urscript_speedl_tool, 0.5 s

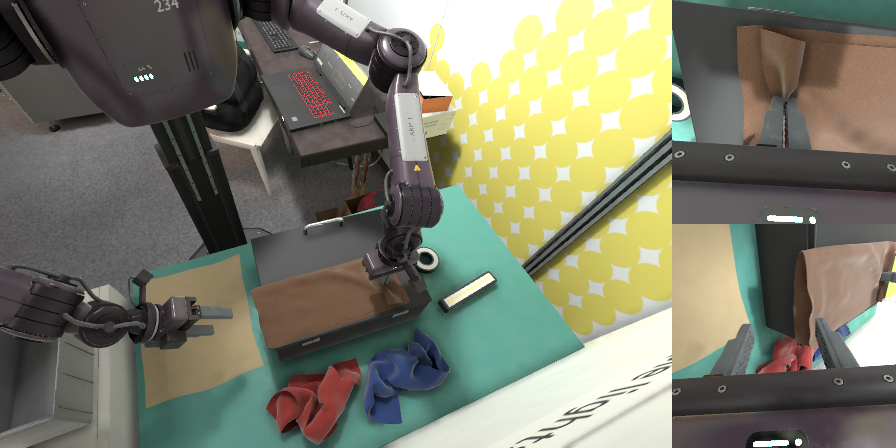R -209 687 226, 66 71 26, 66 -71 26, 61. L 153 711 345, 0 100 0, -94 0 -33, 2. Base. Camera 848, 5 82 58, 100 -6 0

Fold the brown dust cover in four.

speedl(in_tool([0.000, -0.001, 0.000, 0.00, 0.00, 0.00]), a=5) # right
rq_move(114) # right
speedl(in_tool([-0.008, -0.067, 0.001, 0.00, 0.00, 0.00]), a=5) # left
rq_move(253) # left
set_base([0.000, 0.000, 0.000])
